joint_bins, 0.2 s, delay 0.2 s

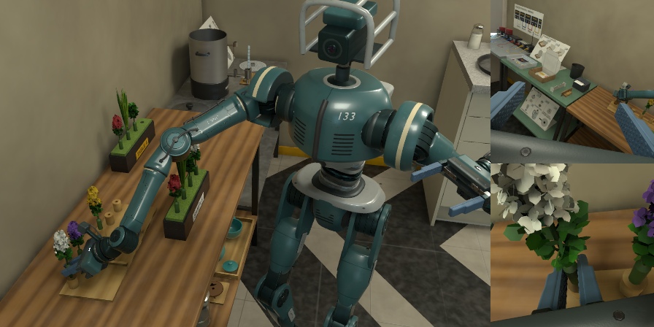R joints 75 29 -122 40 -139 54 111, 661 -494 79, 44 -71 -55, -84 -54 2, 14. L joints -35 43 81 140 -59 61 -18, 298 339 470, 82 -56 -12, -56 -83 4, 110. Torso joints 447. Base. Camera 1188 451 1080, -69 -46 -56, -55 83 0

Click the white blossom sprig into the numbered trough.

150 143 128 159 130 144 121 0 128 128 128 128 128 128 128 255 128 128 128 128
